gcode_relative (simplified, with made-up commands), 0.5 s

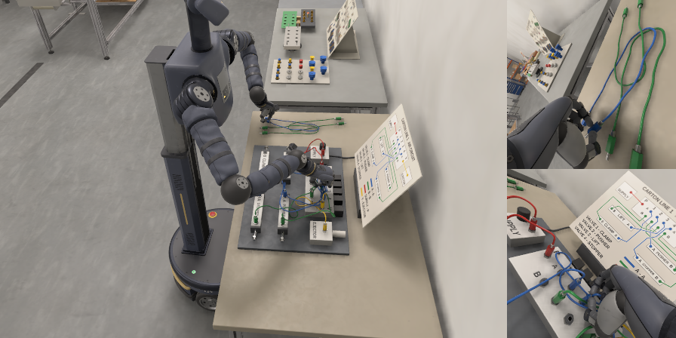R 515 -134 70, 7 5 -100, 90 43 8, 0, tips 17 37 104, 20 56 107, 6 45 63, -10 43 56, -22 42 51. L 215 348 22, -19 0 -98, -46 -88 9, 2, tips 18 -33 107, 19 -57 108, 6 -44 66, -10 -41 60, -22 -41 54. Base. Camera 508 -1379 1250, -16 73 -66, 98 17 -4

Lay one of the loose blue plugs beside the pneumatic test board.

T1 G91 G1 X0.8 Y0.8 Z7.4 A-0.1 B0.1 C0.1 S0.0
T2 G91 G1 X-0.2 Y-0.3 Z17.9 A0.0 B0.0 C0.0 S0.0
T2 M100 (thumb) -0.1 -1.2 -0.7
T2 M100 (index) 0.8 1.1 -1.0
T2 M100 (middle) 0.0 -0.1 -2.2
T2 M100 (ring) 0.8 -0.4 -2.0
T2 M100 (little) -0.3 -0.1 -2.0
